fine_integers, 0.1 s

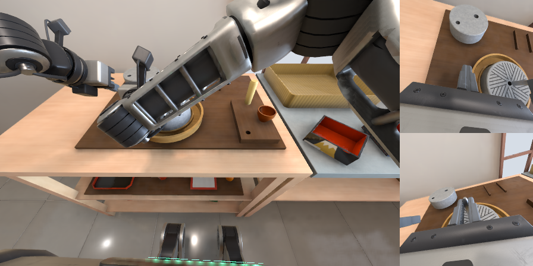R 472 127 154, 98 1 -18, 1 -100 -1, 12. L 479 278 130, 70 -3 -71, -3 -100 2, 0. Base. Camera 118 3 341, 66 3 -75, 4 -100 0
47158,12732,15423,-24045,-31,-20083,1153,47944,27755,12983,28819,-260,11751,0,0,0,0

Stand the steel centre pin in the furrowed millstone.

47160,12728,14734,-24037,141,-19886,0,47945,27755,12982,28820,-258,11751,0,18,-3,-2
